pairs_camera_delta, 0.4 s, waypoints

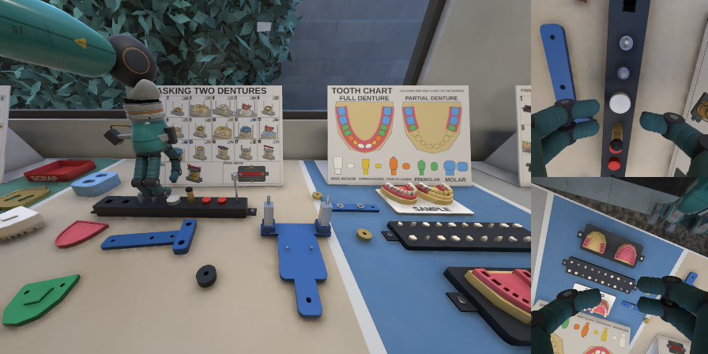R 363 -87 99, 0 88 47, -92 18 -35, 35, tips 0 -27 130, 12 25 131, -12 25 131. L -214 24 393, 1 89 46, -2 -46 89, 39, tips 0 29 130, 12 -27 131, -12 -28 131. Base. Head 0 28. Camera 1072, 0 -88 -47

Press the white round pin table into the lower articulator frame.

R: position x=+0 y=+0 z=+0 grip=+1 thumb thumb_x=+0 thumb_y=+0 thumb_z=+0 index index_x=+0 index_y=+0 index_z=+0 middle middle_x=+0 middle_y=+0 middle_z=+0 | L: position x=+1 y=+15 z=+10 rotation rx=+0.3 ry=+0.0 rz=+0.0 grip=-1 thumb thumb_x=+0 thumb_y=+0 thumb_z=+0 index index_x=+0 index_y=+0 index_z=+0 middle middle_x=+0 middle_y=+1 middle_z=+0
